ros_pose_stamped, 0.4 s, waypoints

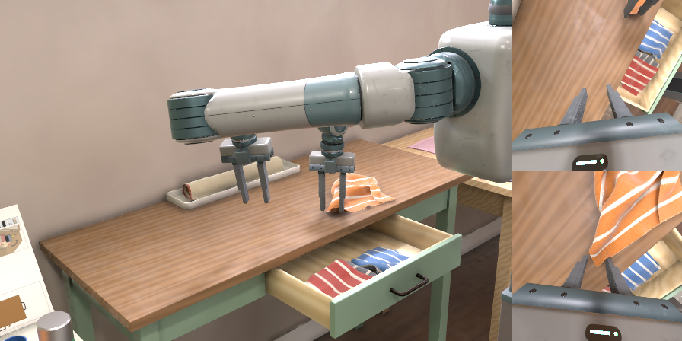R 561 -32 890, 0 0 -100, -82 -57 0, 45. L 574 247 998, 0 -18 -98, -82 -56 10, 48. Base. Camera -589 1182 1622, 73 -59 -34, -64 -77 -4
right_pose: {position: {x: 0.5607, y: -0.0316, z: 0.8895}, orientation: {x: -0.885, y: 0.465, z: 0.002, w: 0.000}}
right_gripper: {position: 0.0449}
left_pose: {position: {x: 0.5742, y: 0.2471, z: 0.9982}, orientation: {x: 0.882, y: -0.463, z: 0.041, w: 0.078}}
left_gripper: {position: 0.0475}
base: {forward: 0.0000, left: 0.0000, turn_left: 0.000}

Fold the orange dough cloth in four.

right_pose: {position: {x: 0.5612, y: -0.0368, z: 0.9439}, orientation: {x: -0.910, y: 0.414, z: 0.002, w: 0.001}}
right_gripper: {position: 0.0524}
left_pose: {position: {x: 0.5735, y: 0.2416, z: 0.9975}, orientation: {x: 0.891, y: -0.447, z: 0.038, w: 0.073}}
base: {forward: -0.0001, left: 0.0000, turn_left: 0.000}
